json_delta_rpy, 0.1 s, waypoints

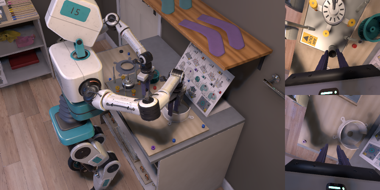R 448 -330 946, 0 0 -100, 96 28 0, 37. L 425 -55 881, 0 0 -100, 85 53 1, 33. Base. Camera -227 -1247 2142, 34 64 -69, 89 -46 0

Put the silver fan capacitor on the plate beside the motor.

{"right": {"position": {"x": 0.1, "y": -0.3, "z": 0.0}}, "left": {"position": {"x": 0.1, "y": 0.0, "z": -7.9}, "rotation": {"roll": -0.4, "pitch": 0.2, "yaw": -0.3}, "grip": 0.19}, "base": {"forward": -0.2, "left": 0.0, "turn_left": 0.0}}
